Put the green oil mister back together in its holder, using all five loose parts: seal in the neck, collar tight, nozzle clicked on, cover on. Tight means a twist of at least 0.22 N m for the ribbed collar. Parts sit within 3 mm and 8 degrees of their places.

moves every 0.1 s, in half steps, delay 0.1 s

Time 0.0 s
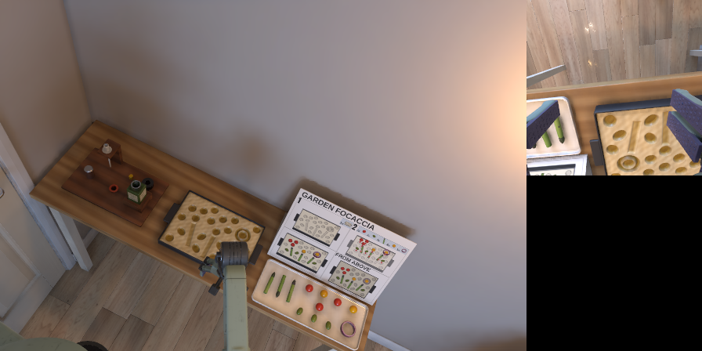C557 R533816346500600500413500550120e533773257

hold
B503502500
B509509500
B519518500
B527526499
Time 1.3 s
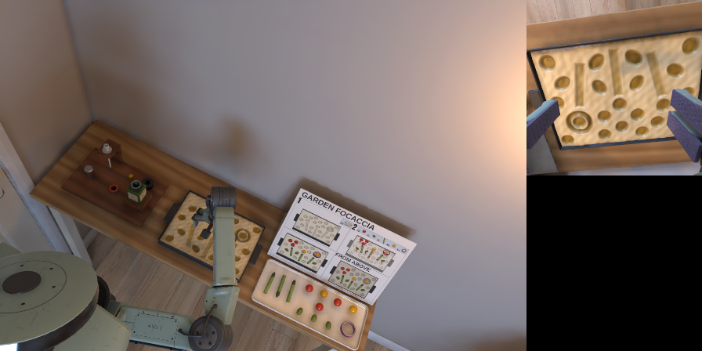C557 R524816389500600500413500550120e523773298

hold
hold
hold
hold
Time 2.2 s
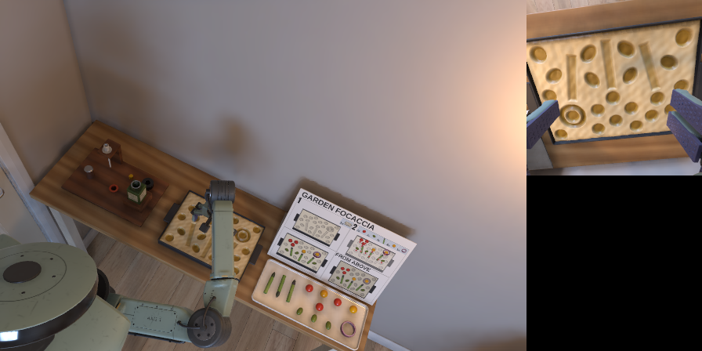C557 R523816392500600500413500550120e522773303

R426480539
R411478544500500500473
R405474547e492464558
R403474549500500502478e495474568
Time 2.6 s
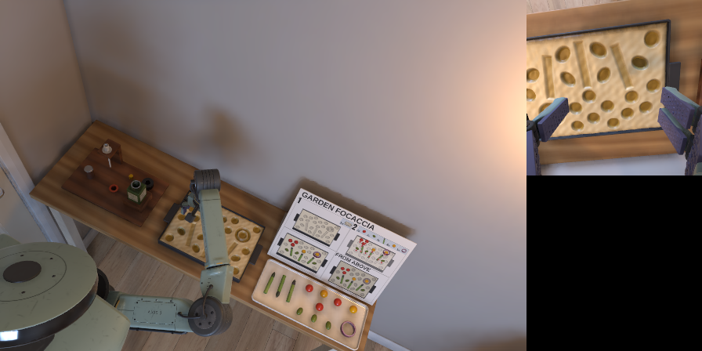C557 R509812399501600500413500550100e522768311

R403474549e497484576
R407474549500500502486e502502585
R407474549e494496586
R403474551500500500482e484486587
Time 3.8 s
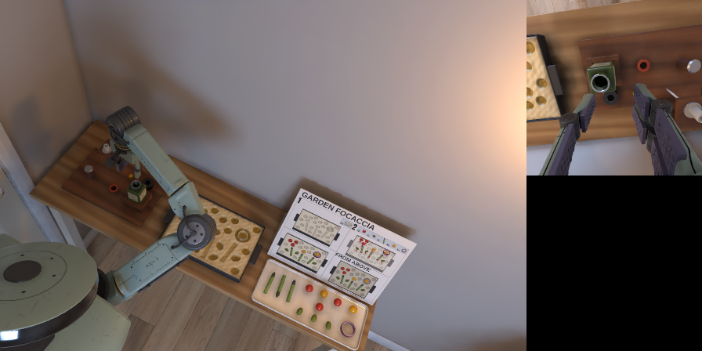C557 R448796429500600500414501550046e506760365

R430530535
R456550524
R481538510
R494516503
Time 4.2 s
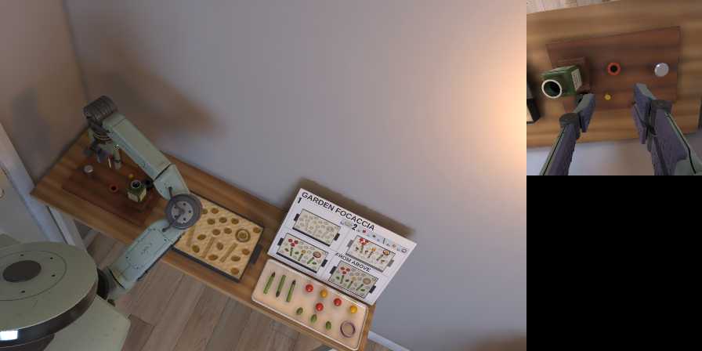C557 R433801437500600499414501550046e498763379

hold
hold
R500520498
R501542494
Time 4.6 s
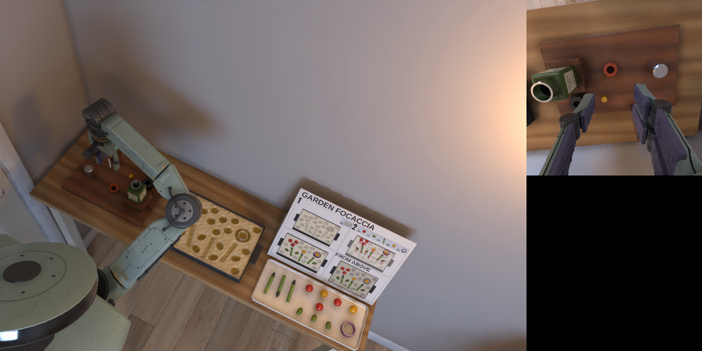C557 R432803437500600500414500550046e498764379

R501566492
R501578490
R501586488
R501588488
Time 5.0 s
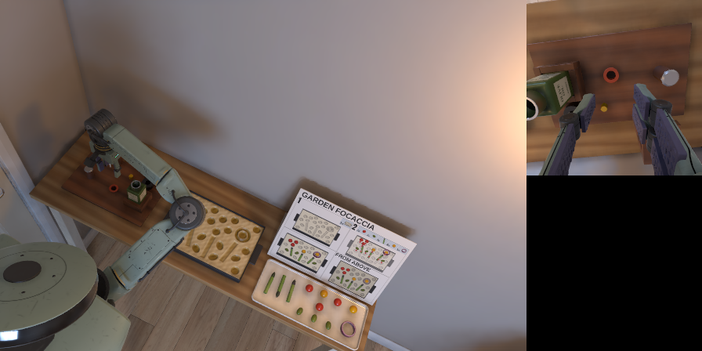C557 R432815436500600500414500550046e501769379

R501576490
R501564492
R500538496
hold
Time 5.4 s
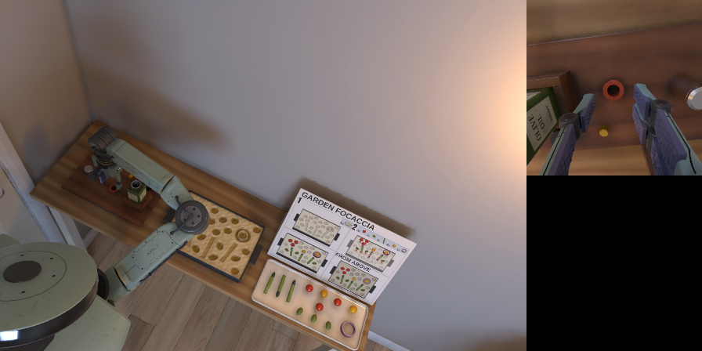C557 R433832434500600500414500550046e505777380

hold
hold
hold
R500516500
R500530500
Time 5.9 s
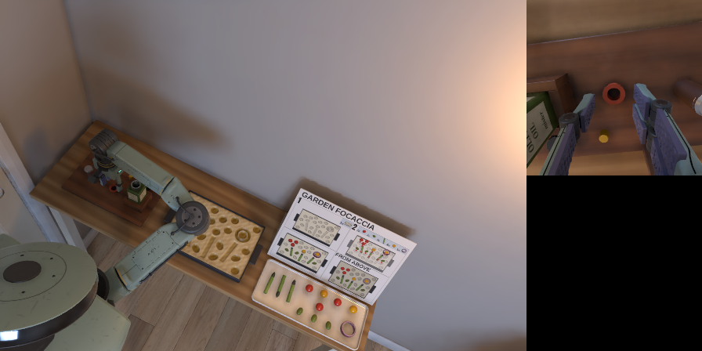C557 R433833433500600500414500550046e505778380

R500532500
R500522500
R500512500
hold
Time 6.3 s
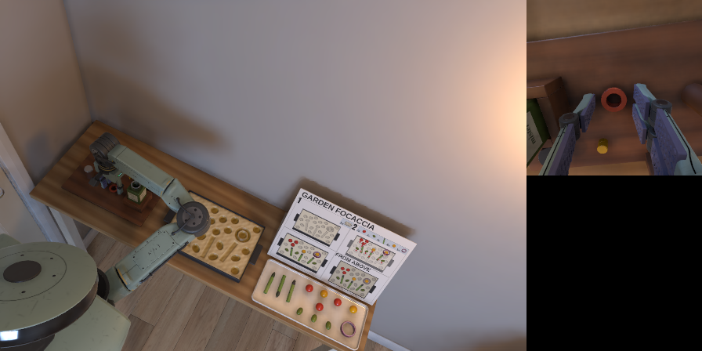C557 R433839434500600500414500550046e506780380

hold
R500500500500500500473
hold
hold
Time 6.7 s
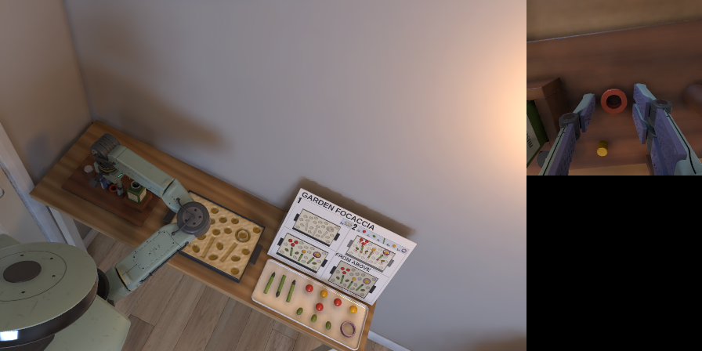C557 R433839434500600500414500550045e506780380

hold
hold
hold
hold
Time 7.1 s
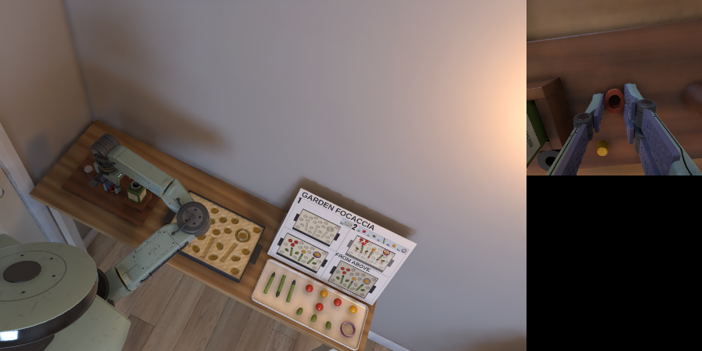C557 R433839434500600500414500550021e506780380

hold
hold
hold
R500478500
R500452498
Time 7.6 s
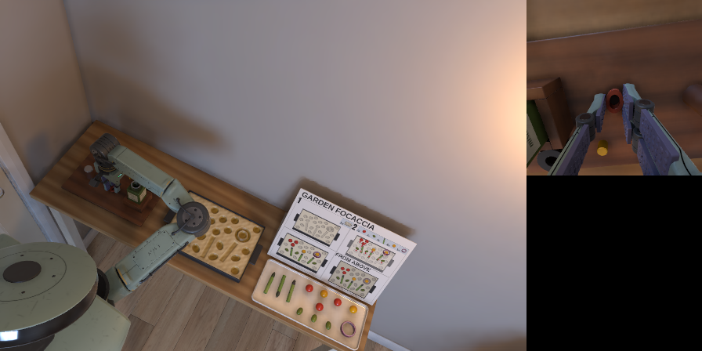C557 R433839433500600500414500550020e506780380

R504424498
R508408497
R519402494
R531408487
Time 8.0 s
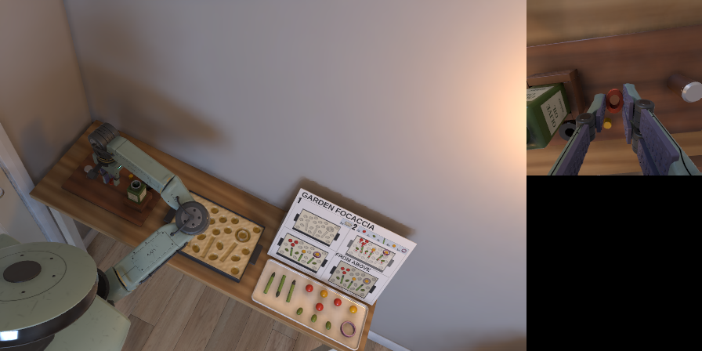C557 R434822433500600500414500550020e505774378

R548416481
R563426474
R571446471
R573464469
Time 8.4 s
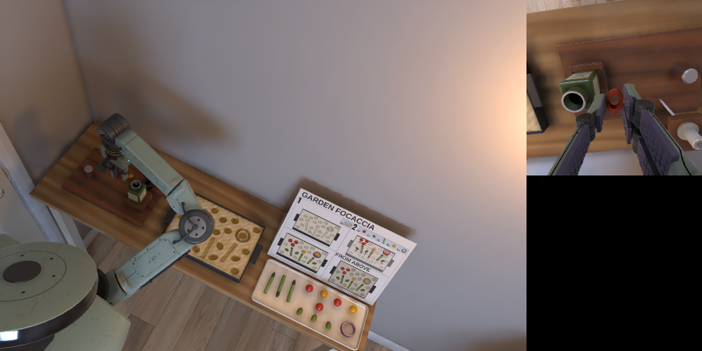C557 R445806428500600501414499550020e508768370

R556494477e526504456
R536518485
R517520492
hold
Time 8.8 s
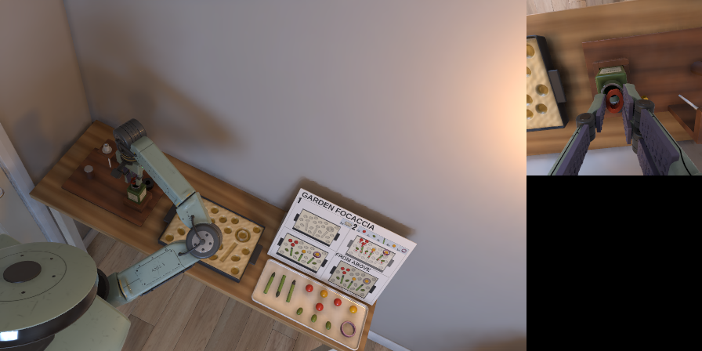C557 R455805424500600500414500550020e514769361

hold
hold
R500508500
R500514500
R500514500
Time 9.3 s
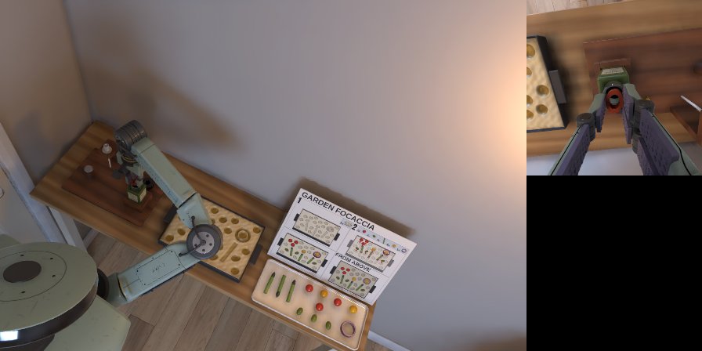C557 R455806424500600500414500550020e515770360

R500510500
R502506502
hold
R500504502
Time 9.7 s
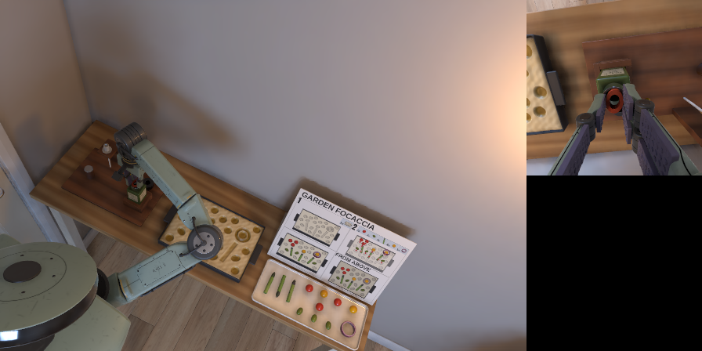C557 R455808424500600500414500550020e515771360

R498508500
hold
hold
hold
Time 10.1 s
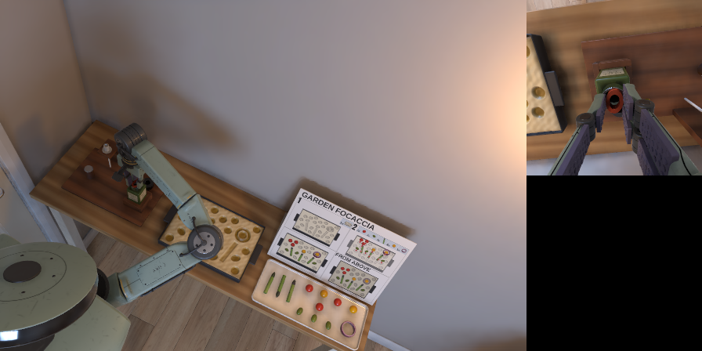C557 R455809424500600500414500550020e515771361

R500500500500500500523
hold
hold
hold
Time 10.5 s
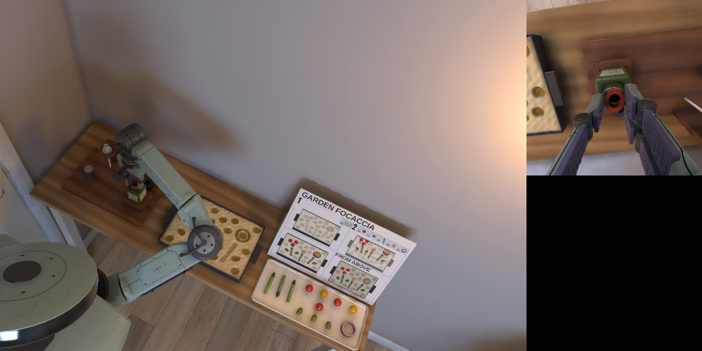C557 R455809424500600500414500550028e515771360

hold
hold
hold
hold
R495474506
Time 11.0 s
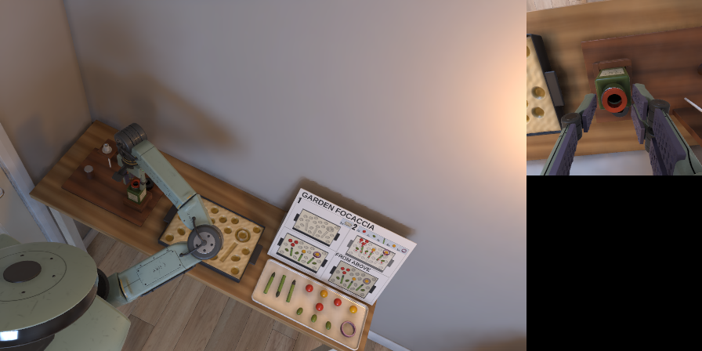C557 R455809424500600500414500550043e515771361

R484448517
R462438541
R442446563500498500489
R428460577
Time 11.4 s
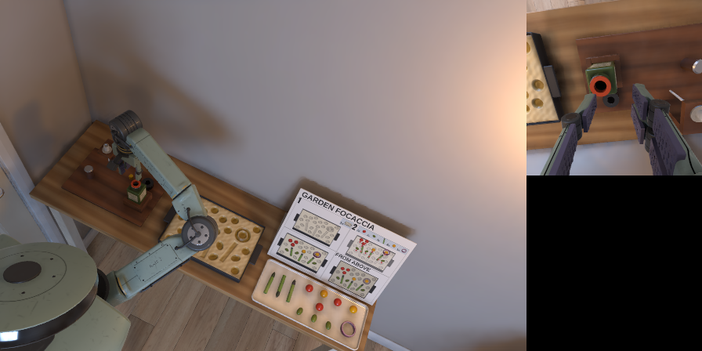C557 R450799430500600500414500550043e510767365

R424474581
R421486587
R423498585
R435520572
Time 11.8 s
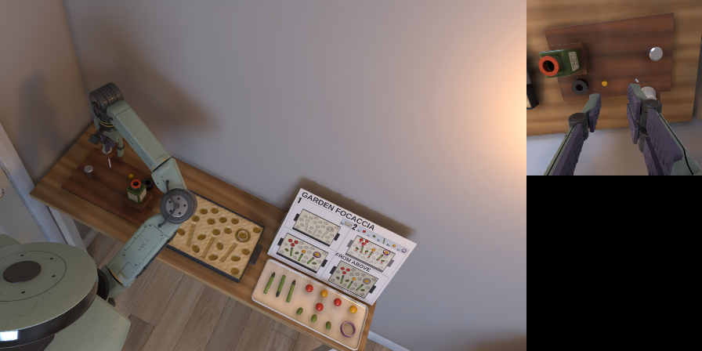C557 R434794447500600499413500550032e494762382

R451536552
R475530528
hold
hold
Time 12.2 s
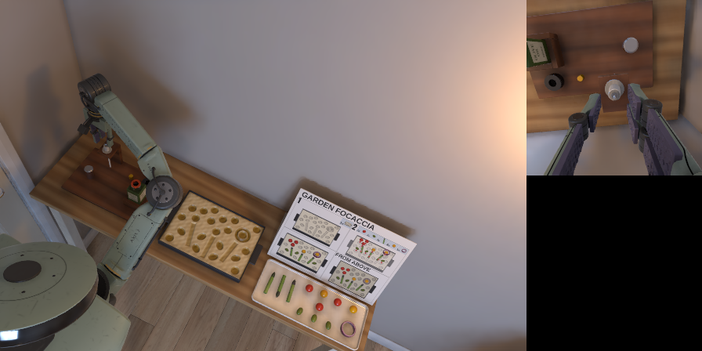C557 R425799456500600499413500550032e483764392

hold
hold
R502518502
R502534500
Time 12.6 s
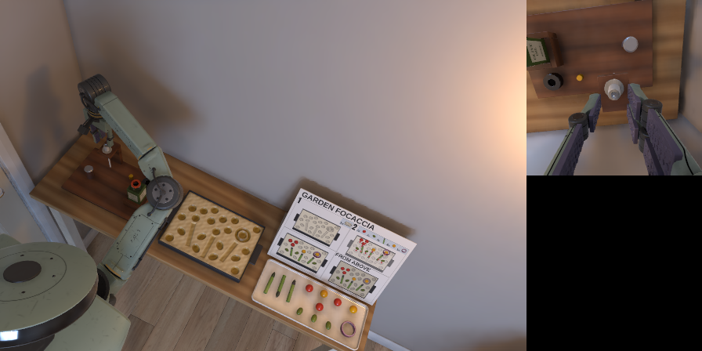C557 R425799456500600500413500550032e483765392

R502542500
R500536500e508508499
R500530500
R500522500
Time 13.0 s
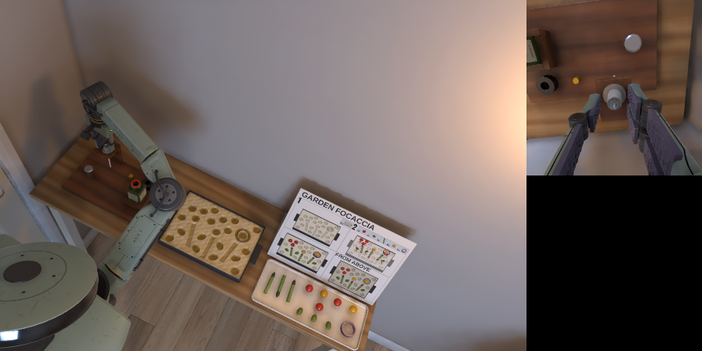C557 R426808456500600500413500550032e486767392

R500512500
hold
hold
R500498500500502500468
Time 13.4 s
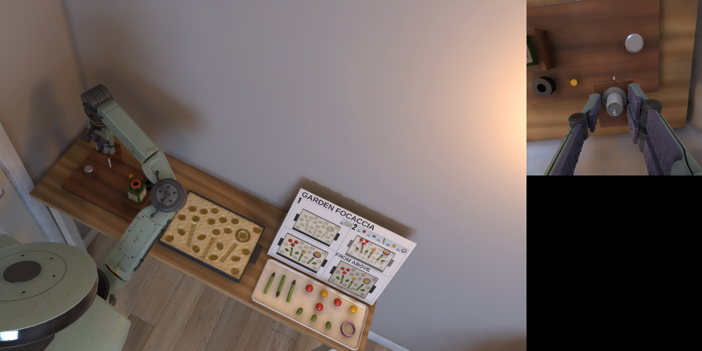C557 R426810456500600500413500550032e486768392

hold
hold
hold
hold
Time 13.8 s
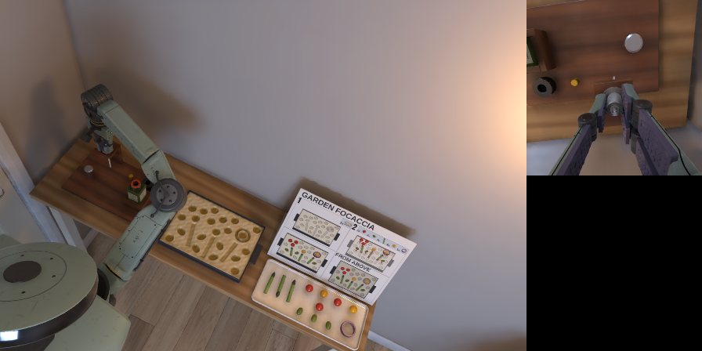C557 R426810456500600500414500550016e486768392

hold
hold
hold
hold
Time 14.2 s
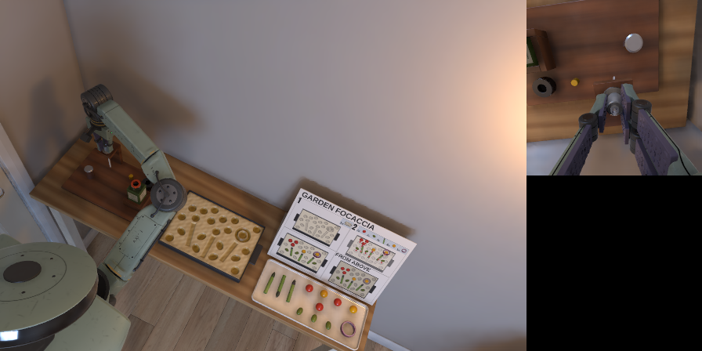C557 R426810456500600500414500550015e486768392

hold
R500482500
R500458500
R500428500
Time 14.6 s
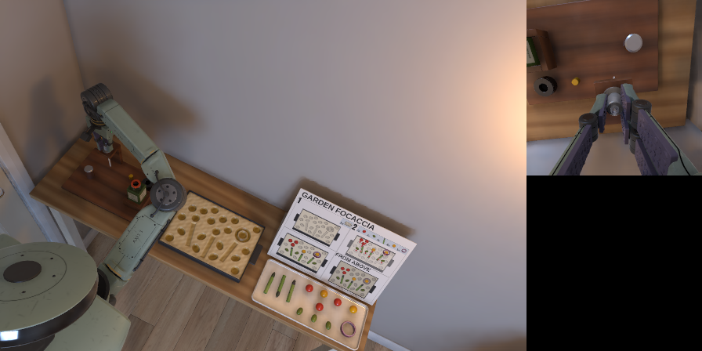C557 R426807456500600500414500550015e486768392

R500410500
R500402500
R498408500
R498428500
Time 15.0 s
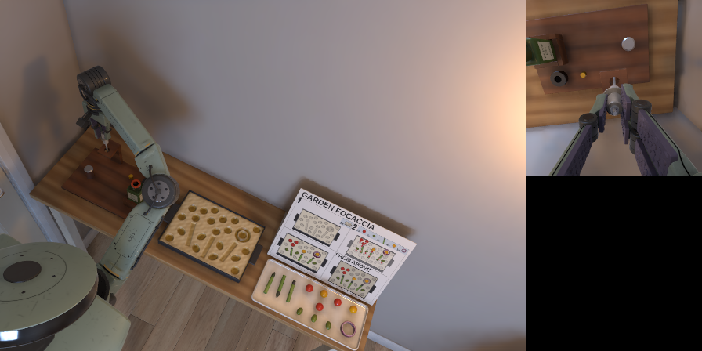C557 R426789456499600500414499550015e481761391

R502448498
R511466489
R525478474
R547488450
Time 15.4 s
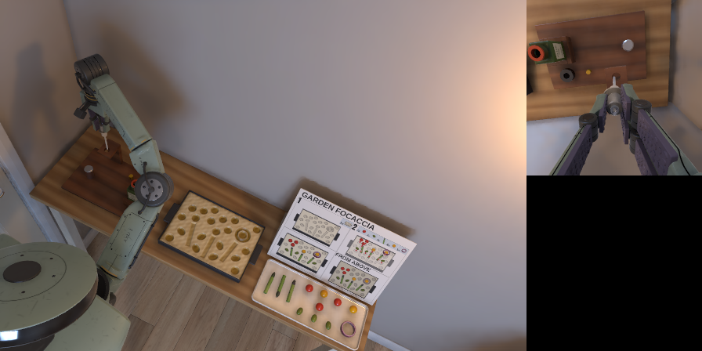C557 R427778455500600500414500550015e477756390

R565492430
R576496419
R574500419
R572502421e571504427
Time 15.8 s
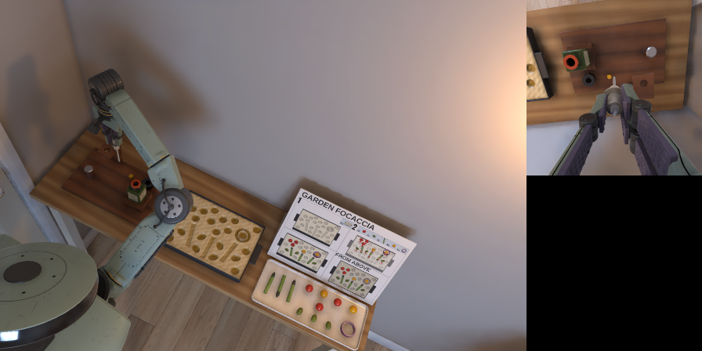C557 R441777440500600501414499550015e491755379

R570500424e561504428
R556500437
R540500456
R520500478
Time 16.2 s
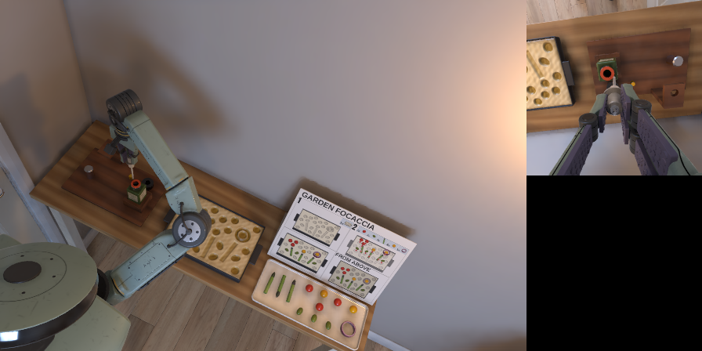C557 R454777426500600501414499551015e504756364

hold
hold
hold
R500526500
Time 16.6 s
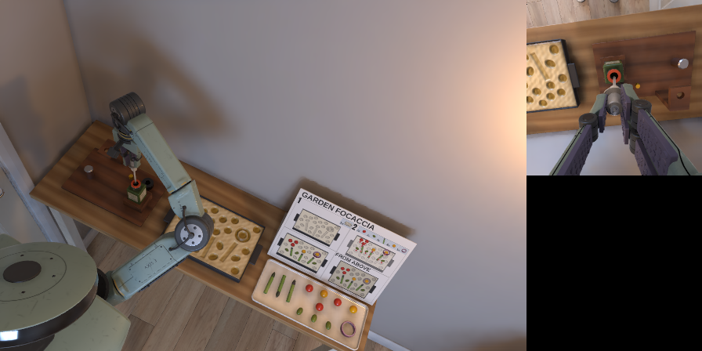C557 R455777424500600500414500550015e506757362

R500552500
R502574500
R500582500
R500584500
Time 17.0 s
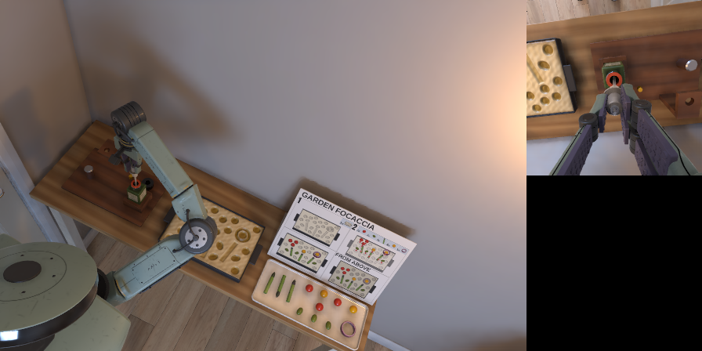C557 R455788424500600500414500550015e509761361

R500576500
R500562500
R500546500
R500530500
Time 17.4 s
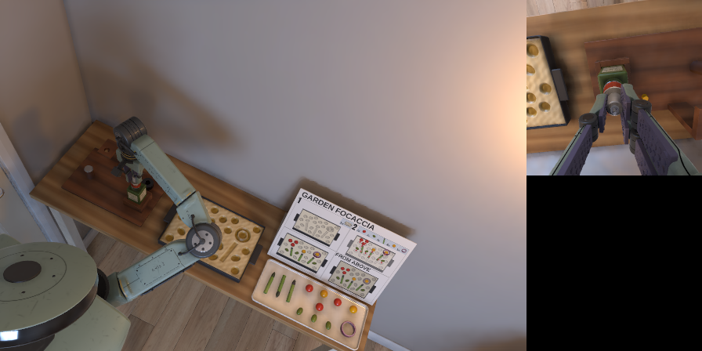C557 R455803424500600500414500550015e514769361

R500520500e502504498
R500512500e500498496
hold
hold
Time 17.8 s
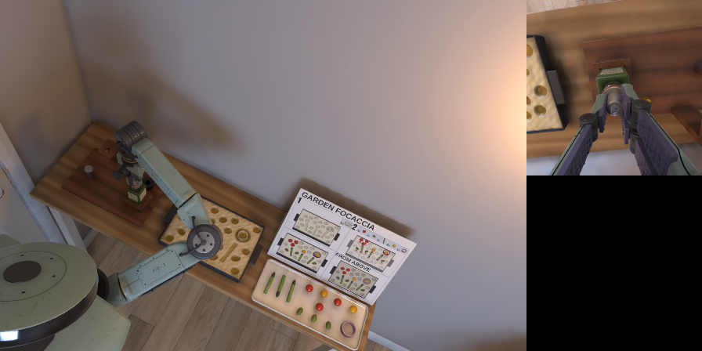C557 R455807424500600500414500550015e515771361

R500502500500498500513
hold
R500502500500500500500
hold
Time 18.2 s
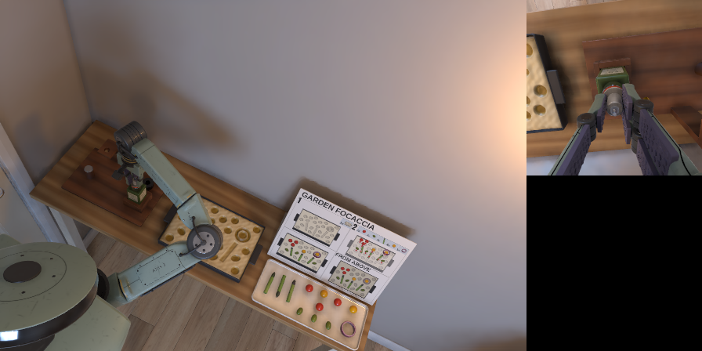C557 R455807424500600500413500550022e515771361

hold
hold
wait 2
R508488521500512500509
R518480546500526500518
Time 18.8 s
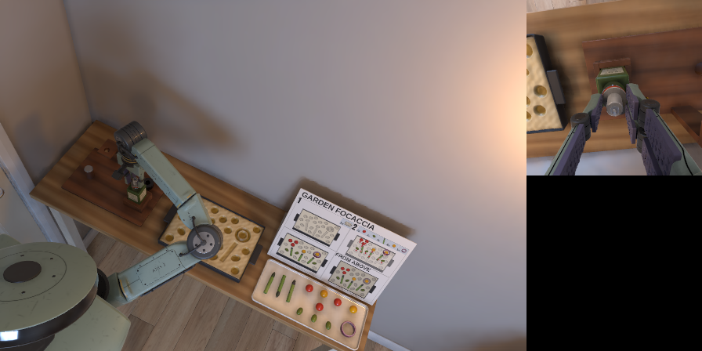C557 R455807425500600500414500551029e515771361

R526502569500532500500
R529538577500532500522
R524578561500532500500
R515602536500530498500
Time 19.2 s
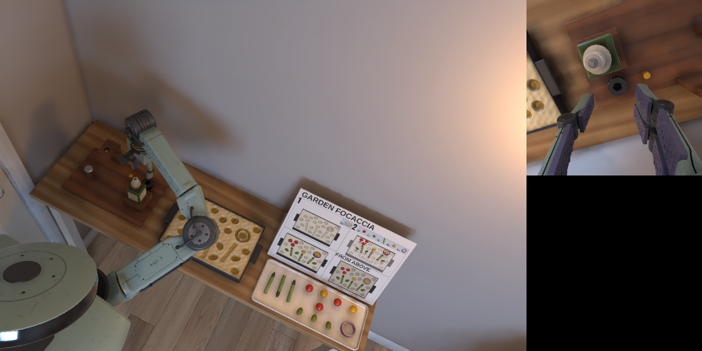C557 R461810439499600499427500569054e511770366

R505604515502518498500
R500592504502508500500
R498554500
R500518500
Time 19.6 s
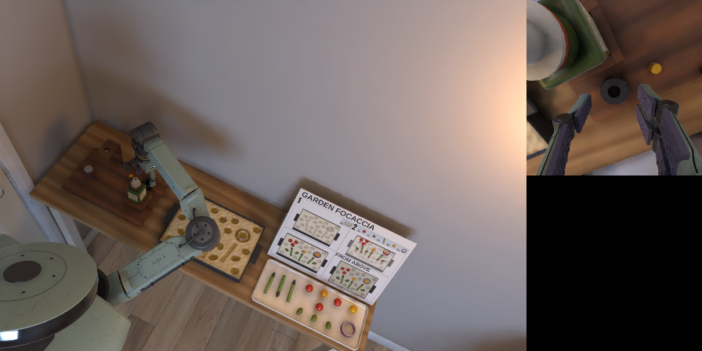C557 R462830441500600499436500577056e513778369

R500500498
hold
R500504500
R500522500
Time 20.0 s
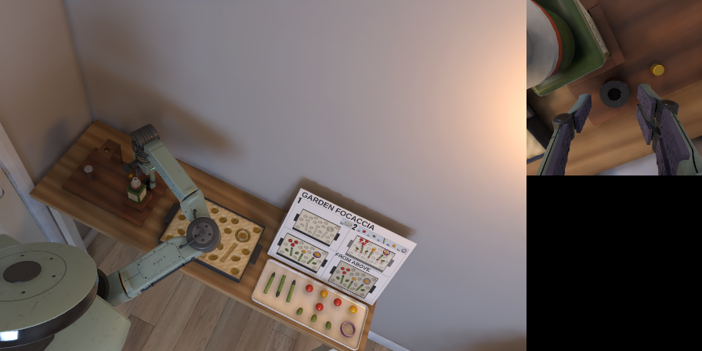C557 R462831441500600500436500577056e514779368

R500540500
R500542500
R500532498
R500518498
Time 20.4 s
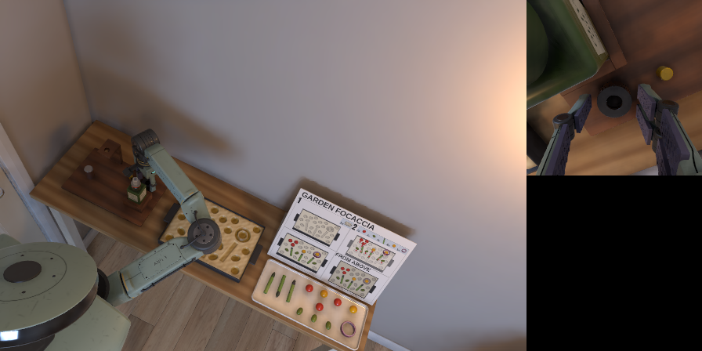C557 R462838441500600500436500577056e515782369

hold
hold
R500500500500500500460
R500500500500500500460
R500500500500500500460
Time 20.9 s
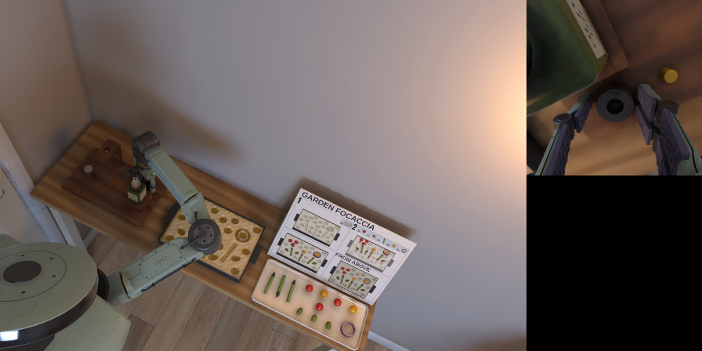C557 R462840441500600500436500577056e515783368

R500500500500500500460
R500500500500500500460
R500500500500500500490
R500500500500500500490
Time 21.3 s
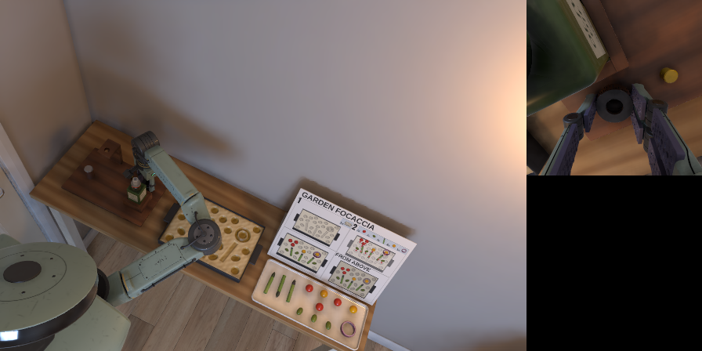C557 R462840441500600500436500577040e515783368

R500500500500500500490
hold
hold
hold
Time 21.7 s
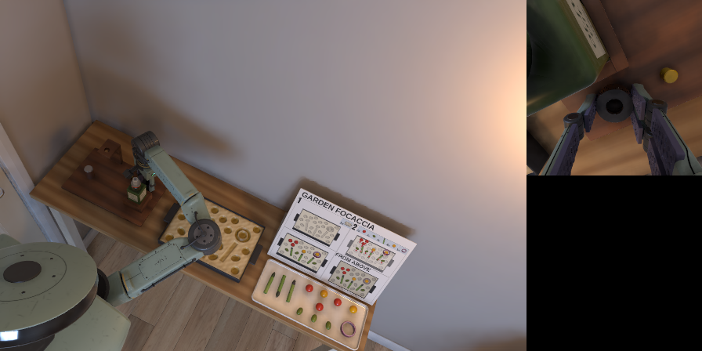C557 R462840441500600500436500577040e515783368

hold
R500470500500490500500
R500440502500478500500
R500410502500474500500
R498394500500474500500
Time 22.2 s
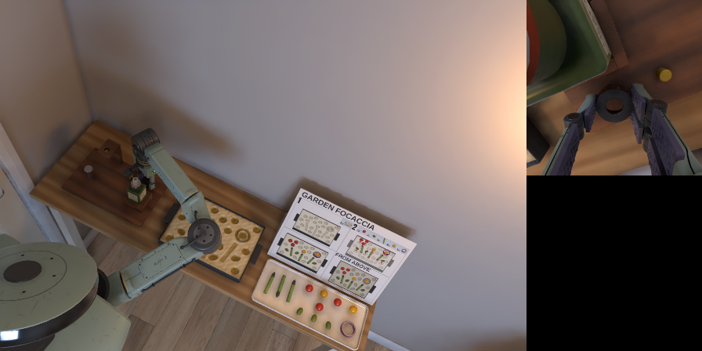C557 R462834441500600500431500572039e515781368

R498386496500474500500
R497386492500474500500
R494392481500474498500
R487398467500476498500
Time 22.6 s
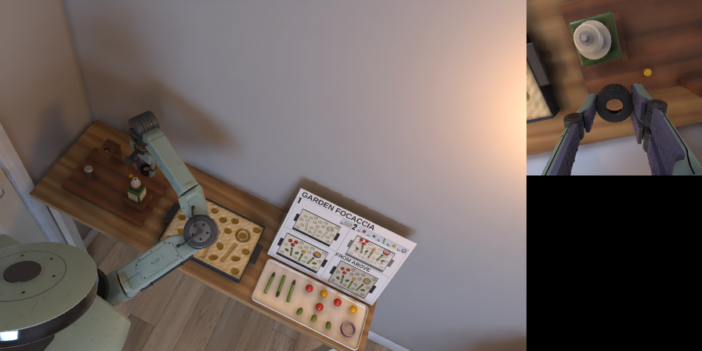C557 R461811440499600500418499557039e511772368

R477420444498484500500
R473446427
R476486435
R486518458e514500475
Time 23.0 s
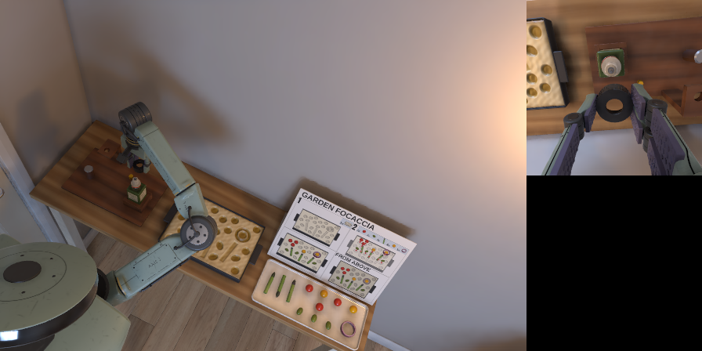C557 R457793430500600501412500547039e510765364

R494524481
hold
hold
hold
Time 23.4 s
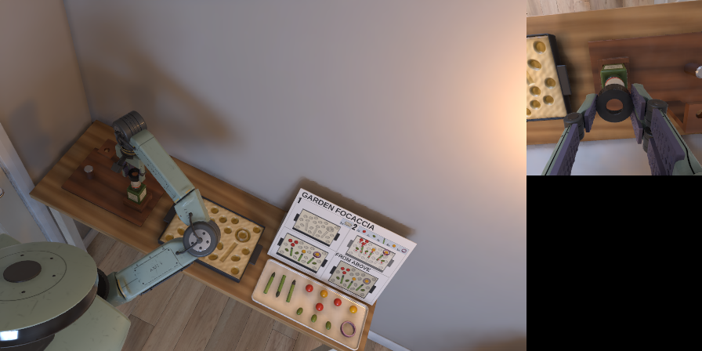C557 R455796424500600500412500547039e512765360

R498514500500484500500
R498528500500468500500
R500536500500460500500
R500536502502460500500
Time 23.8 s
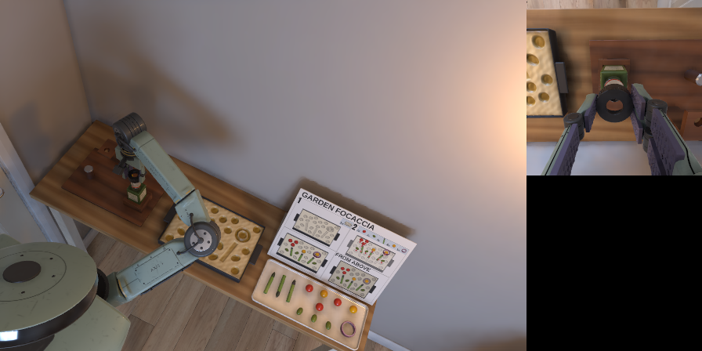C557 R455799424500600500407500537039e513768362

R500532500502460500500e508520501
R500524500500462500500e503496490
R500518500500462500500e503496492
R500516500500460500500
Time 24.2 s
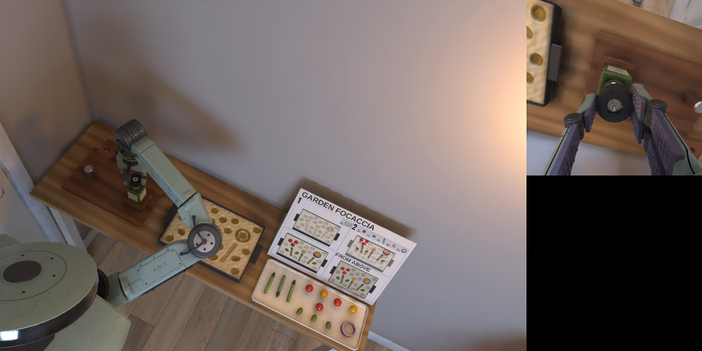C557 R455805424500600500400500509039e515772362

R500516500500460500500
R500512500500460500500
R500514500500460500500
R500512500500464500500e502506498
